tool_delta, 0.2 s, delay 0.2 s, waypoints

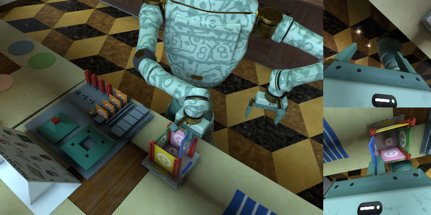R 135 771 546, 1 100 1, -80 0 61, 3. L 450 791 675, -1 100 1, -97 -1 23, 110. Base. Camera 1009, 3 74 67, 100 -5 0

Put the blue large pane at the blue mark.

R500500518500500500497 L500500500501501500500 B500500500
